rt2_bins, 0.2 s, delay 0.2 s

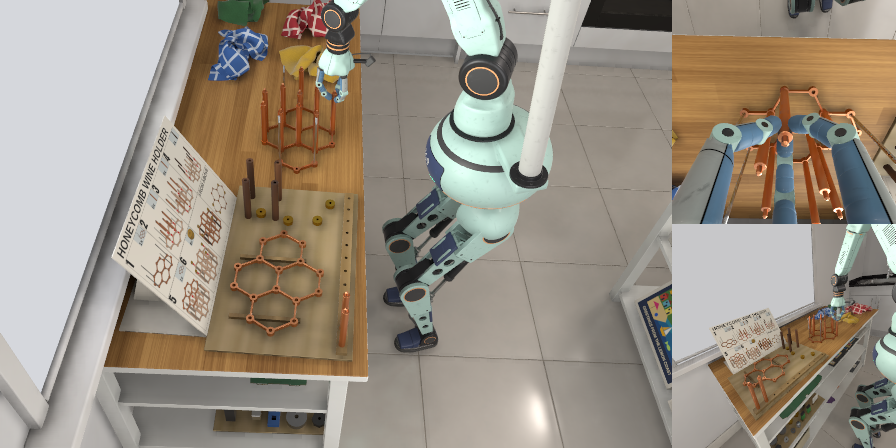R 304 -199 139, 0 0 -100, 62 78 0, 10, tips 0 -12 146, 12 7 146, -11 8 146. Base. Camera 570 1184 1189, -14 -65 -75, -99 15 6

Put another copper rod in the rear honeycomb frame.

0 128 128 126 128 128 128 255 128 123 130 134 130 131 121 131 132 128 128 128
